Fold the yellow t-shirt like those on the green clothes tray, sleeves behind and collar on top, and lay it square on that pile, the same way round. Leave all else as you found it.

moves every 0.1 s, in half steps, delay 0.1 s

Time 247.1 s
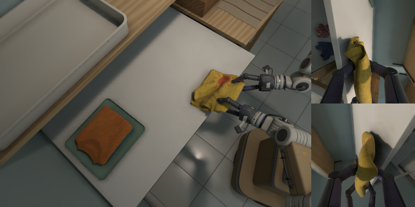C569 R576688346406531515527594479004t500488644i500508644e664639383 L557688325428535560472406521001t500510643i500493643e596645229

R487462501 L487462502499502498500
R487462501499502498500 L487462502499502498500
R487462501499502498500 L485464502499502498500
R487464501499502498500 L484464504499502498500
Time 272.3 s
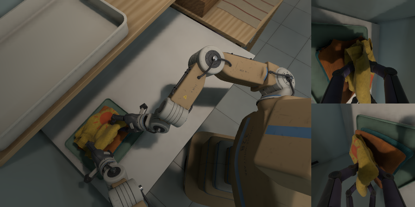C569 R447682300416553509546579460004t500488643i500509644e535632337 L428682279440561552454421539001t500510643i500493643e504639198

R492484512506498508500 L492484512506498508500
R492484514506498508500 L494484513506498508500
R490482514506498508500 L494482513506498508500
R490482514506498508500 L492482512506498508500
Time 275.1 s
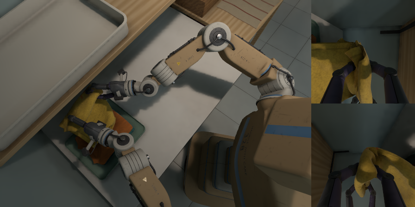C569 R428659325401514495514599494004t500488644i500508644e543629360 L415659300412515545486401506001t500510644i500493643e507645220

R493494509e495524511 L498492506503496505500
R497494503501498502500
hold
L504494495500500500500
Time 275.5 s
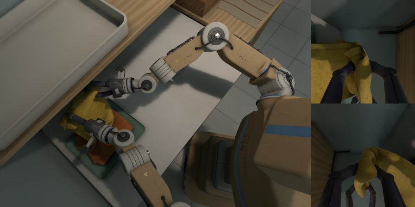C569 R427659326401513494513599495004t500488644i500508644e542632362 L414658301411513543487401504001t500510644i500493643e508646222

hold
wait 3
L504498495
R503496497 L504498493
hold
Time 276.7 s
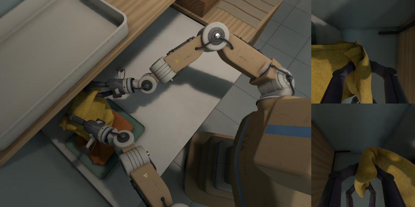C569 R427659326401513494513599495004t500488644i500508644e542632361 L414658301411514543487401505001t500510644i500493643e508646221

R511498484499504498500 L508500488499504496500
R511500484499504496500 L508502486497504495500
R511502484498504493500 L508502486497504495500
R513502483496504493500 L511502484496504493500
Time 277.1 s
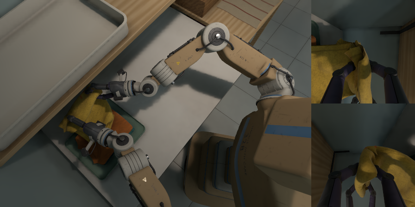C569 R429659323401516497516598493004t500488644i500508644e542631359 L415659299413518545484402507001t500510644i500493643e506644217

R513504483496504493500 L511502484496504493500
R513504483496506493500 L511504484496506493500
R514506481496506493500 L509506484496506493500
R514506481496504493500 L511506482496506493500
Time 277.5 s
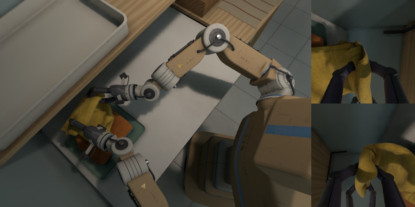C569 R431661320402521500521597489004t500488644i500508644e541630357 L417661296416524548479403511001t500510643i500493643e505643213

R515506484496506491500 L511506482496504491500
R516506482496506491500 L511506484494504490500
R516506480496506491500 L511508484494506492500e500492492
R516510482494506492500 L513510485494506492500
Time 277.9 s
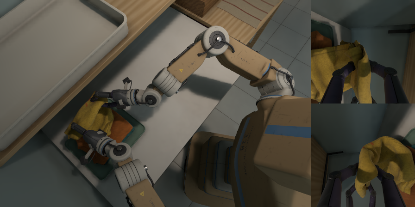C569 R434663316404527503527595485004t500488644i500508644e540629353 L419663293419531550473405515001t500510643i500493643e505641209

R516510482494506492500 L511510482494506490500
R515512484494504490500 L511512484494506490500
R515512484494504490500 L511514484494506490500
R515514484494506490500 L512512487494504490500
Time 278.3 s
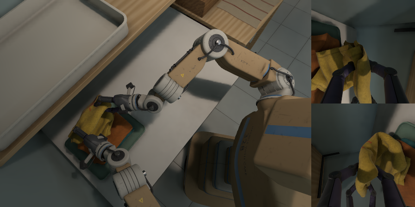C569 R436666312406534505532592480004t500488644i500509644e539630350 L420666290424538552468408520001t500510643i500493643e505640205

R514514481494506490500 L513514485492504491500
R515516484494506490500 L511514484492504491500
R515516484494504492500 L510516486493506490500
R515516485494504492500 L512514487494506492500
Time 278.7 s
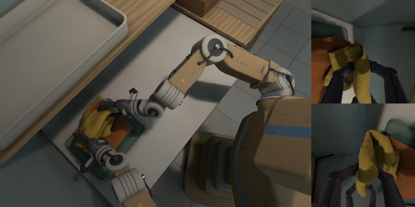C569 R439670309409541507538589474004t500488644i500509644e537630346 L422670287428546552462411526001t500510643i500493643e505639204

R515516484494504492500 L512514487494504492500
R515514484494504492500 L513516485494504492500
R515514485494504492500 L512514487494504492500
R515514485494504492500 L512514487493504494500
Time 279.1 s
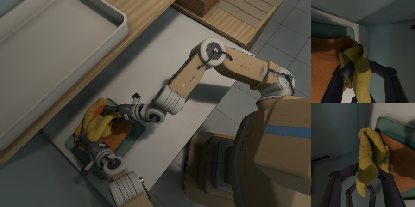C569 R442674305411546507542585469004t500488644i500509644e536631343 L424674284433552552458415531001t500510643i500493643e504639202

R515512485495504495500 L512514487495502495500
R516512486495504495500 L512514487495504495500
R515512485495504495500 L512512487495504495500
R514512487495504495500 L514512487495502495500
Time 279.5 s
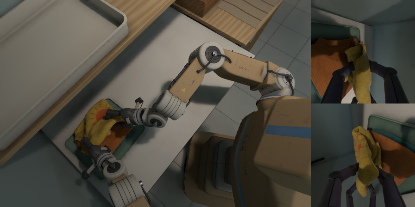C569 R444677303414550508544583465004t500488643i500509644e535632341 L426678281436557552456418535001t500510643i500493643e504639200

R514512487495502495500 L513512489495502495500
R514512487495502495500 L512510489495502495500
R513510489 L511510491495502495500
R513510491497502497500 L513510491497502497500
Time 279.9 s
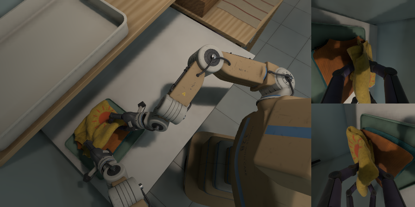C569 R447681299416554508547579461004t500488643i500509644e534633338 L428681279440561551453421539001t500510643i500493643e504639199

R513510489497502495500 L513508491497502497500
R513508491497502495500 L511506491497502497500
R512506493497502497500 L510506493497502497500
R510506493497500497500 L510508493497502497500
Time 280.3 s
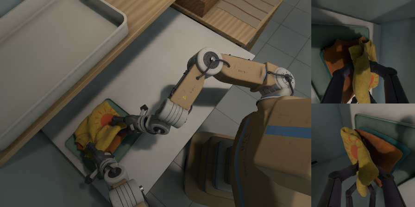C569 R449684297418556508548577459004t500488643i500509644e534634337 L430684277442564551451423541001t500510643i500493643e504639197

R510506493497500497500 L510506494
R510504494 L507504496499500498500
L507500498
hold
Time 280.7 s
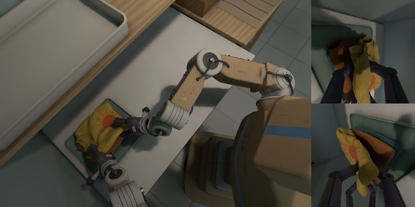C569 R450685296418557507549576457004t500488643i500509644e534635337 L431685276443565550450424543001t500510643i500493643e504639196

hold
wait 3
R503498503 L503496503
hold
R503496503
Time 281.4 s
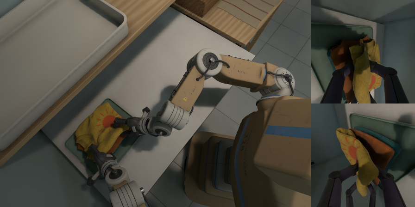C569 R451685296418557507549576457004t500488643i500509644e534635337 L432685276443566550450425543001t500510643i500493643e504639196

hold
hold
hold
R504502499 L502500499
R504504499498500499500 L502504499498502499500
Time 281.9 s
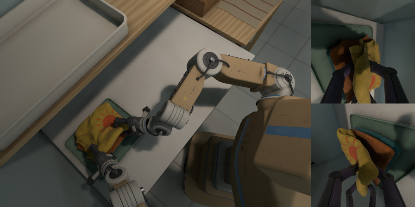C569 R451685296418557507549576457004t500488643i500509644e534635337 L432685276443566550450425543001t500510643i500493643e504639196

R505506497 L505506497
R505508497499500498500 L505506497498500499500
R505510497499500498500 L505508497
R505508497 L505508497499500498500
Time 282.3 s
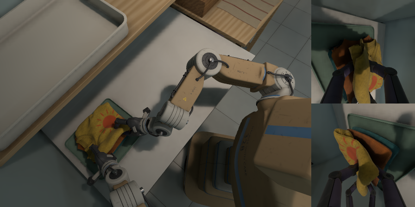C569 R451687296419558507550575457004t500489643i500509644e533636337 L432687275444566549450425544001t500510643i500493643e504640196

R505508497499502498500 L505508497
R505508497497502497500 L505508497499500498500
R504506499 L505508497
R504506499t500526485i500463473 L505506497498500499500
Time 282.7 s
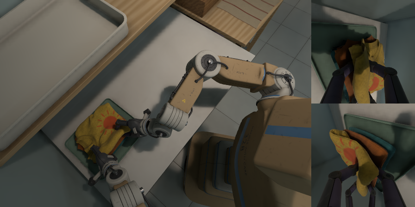C569 R451689295420559506551573455004t500488643i500509644e533637336 L432690275445568549449426544001t500510643i500493643e503641196

Rt500529482i500460469
hold
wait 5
R503498503 L504496501
R503498503500498500500t500526485i500462473 Lt500475485i500535476
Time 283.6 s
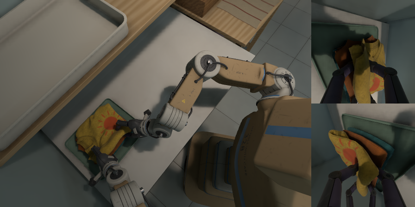C569 R452690295420560506551573455004t500489643i500509644e533637336 L432690274445568549449427545001t500510643i500493643e503641196

R501496504t500521489i500469480 L501494502t500480489i500528483
R499494504t500518491i500472483 L499492502t500483492i500524487
R499492504t500513494i500479489 L499492502t500488495i500517492
R499492502t500501500i500496498 L501492504t500500499i500501500
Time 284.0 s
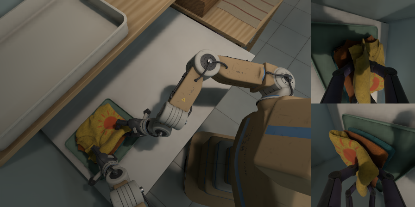C569 R451690295420560506552573455004t500488644i500509644e533637337 L432690275445568549449427545001t500511644i500493643e503641197

R499492502t500493502i500508502 L501492504t500508502i500490503
R499492504t500490502i500512502 L499492502t500510502i500486503
R499492504t500490502i500514502 L499492502t500512502i500483503
R501492504t500493501i500514501 L499494502t500507501i500490502
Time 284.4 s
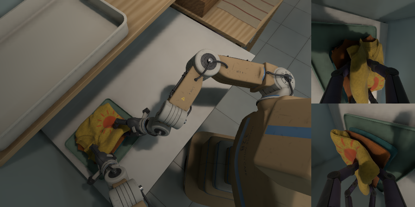C569 R450689296420560506551573455019t500480646i500515646e533637338 L431689276445568549449427545018t500519646i500484646e504640198

R501494502t500496500i500514500 L499494502t500505500i500491501
R499494502t500496500i500513500 L499494502t500504500i500490500
R499494502i500512500 L499492504i500491500
R501494504t500495500i500513500 L501492504t500505500i500493499
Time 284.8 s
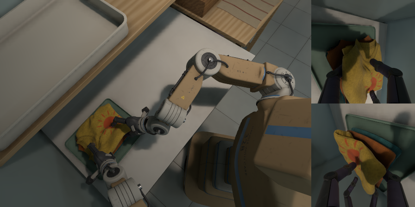C569 R450688297420560506551573455037t500474646i500528646e533636338 L431688276445568549449427545037t500526646i500473647e504640199

R501494504 L501492502500500500500i500495500
R499494504t500494500i500511500 L499492502t500506500i500496500
R499494502 L499492502i500498500
R499494504t500494500i500510500 L499492502t500506500i500497500
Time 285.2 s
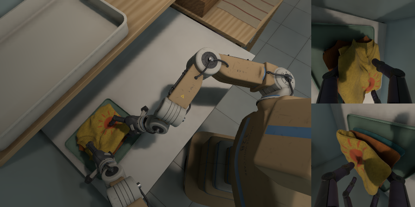C569 R449687297420560506552573455051t500469646i500536646e534636338 L430687277445568549448427545048t500532646i500467647e504639201

R499494504 L499492502
R499492504t500495500i500510500 L499492504t500505500i500496500
hold
R501492502t500495500i500509500 L501494502t500505500i500495500
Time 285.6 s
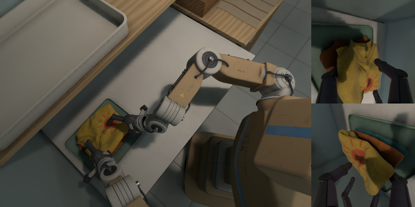C569 R448686298420560506552573455062t500463646i500541646e534635338 L429686278445568549449427545057t500537646i500464647e504639202

R499492504 L499492502i500496500
Ri500507501 L499492502
R501496502i500504501
Ri500502501
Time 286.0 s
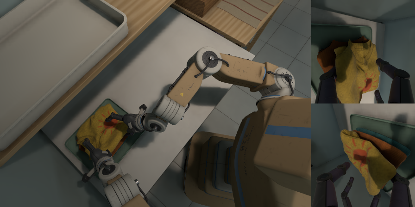C569 R448685298420560506552573455070t500459646i500546646e534635338 L429685278445568549449427545065t500541646i500460647e505638203

hold
Ri500500501
Ri500499500
Ri500498500
Ri500498500
Ri500498500
Ri500498500
Ri500498500
Ri500498500
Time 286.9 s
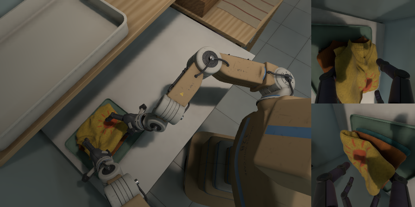C569 R448685298420560506552573455067t500459646i500542647e534635338 L429685278445568549449427545065t500541646i500459647e505638203

Ri500498500
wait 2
R502492501 L504494501
R502488501e502492494 L504492499
R504486499 L506490500
R507488498t500499500i500501500 L507492496t500501500i500499500
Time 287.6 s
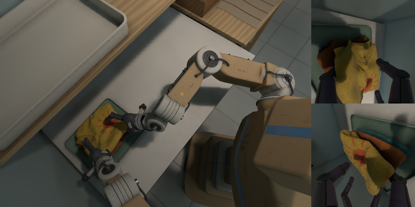C569 R448684299420560506551573455065t500459646i500541647e534633338 L429684278445568548449427545065t500541646i500459647e505638203

R510494494 L508494494499500498500
R510496493499500498500t500498500i500502500 L510496493497500497500t500502500i500498500
R513496491497500495500i500501500 L515498492497500497500
R515496490495500495500t500498500i500502500 L516498488495500495500t500502500i500498500
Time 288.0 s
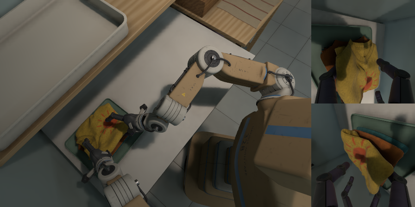C569 R449683297421561505552572455068t500458646i500542647e535633337 L430684277446570548447428546068t500542646i500458647e505637202

R518498488495500495500 L518496488495500495500
R518498488495500495500t500498500i500502500 L520496487495500495500t500502500i500498500
R520498487495500495500 L521496485495500495500
R521496485495500495500t500498500i500502500 L519498485495500495500t500502500i500498500
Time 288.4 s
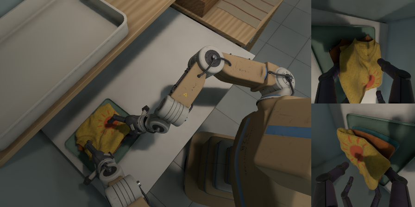C569 R452683295423564503555569453070t500456646i500543647e535632337 L433683275449573546445431548071t500544646i500457647e505635201

R518498487495500495500 L518498488495500495500
R516498488495500495500t500498500i500502500 L518498488495500495500t500502500i500498500
R515500490495500495500 L517498490495500495500i500498500
R515500492495500495500t500498500i500502500 L515498490495500495500t500502500i500498500
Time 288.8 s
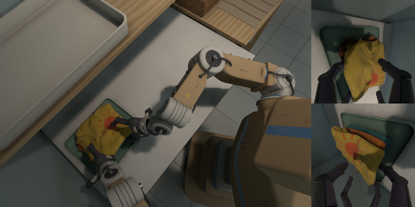C569 R456683291426567501558564450074t500454646i500545647e535632336 L437684271452577543442436550075t500546646i500455647e506633200

R512498493495500496500 L513498491495500495500
R510496493497500497500t500498500i500502500e504492495 L512496493495500495500i500498500
R510490494497500497500t500499500e507482491 L512490495t500501500
R509482496499500498500 L510484494
